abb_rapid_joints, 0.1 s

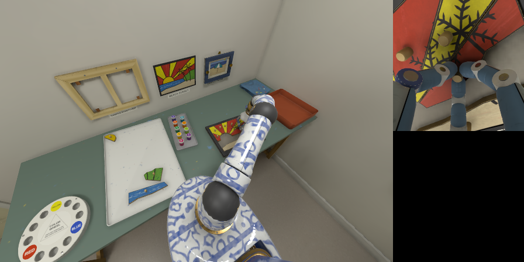R joints 64 67 15 58 -6 56 106, 426 -491 42, 12 8 -99, -93 -34 -14, 7, tips 0 -11 146, 9 5 146, -12 7 146. Torso joints 582. Base. Head -29 51. Camera 7 114 801, 55 -31 -78, -48 -87 0
MoveAbsJ [63.7,67.3,14.9,57.8,-6.5,55.9,105.5], vmax, fine, tool0;
g_MoveTo 7.2;
Set_thumb [0.0,-10.5,146.1];
Set_index [8.6,5.2,146.0];
Set_middle [-12.3,7.2,146.0];
Set_torso [581.6];
Set_base [0.0,0.0,0.0];
Set_head [-29.0,50.9];

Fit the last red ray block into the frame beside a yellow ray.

MoveAbsJ [63.4,68.0,14.8,56.8,-6.5,56.2,105.5], vmax, fine, tool0;
g_MoveTo 0.0;
Set_thumb [0.0,-2.9,142.3];
Set_index [0.0,0.7,141.5];
Set_middle [-1.4,-0.6,139.2];
Set_base [0.1,-0.1,0.0];
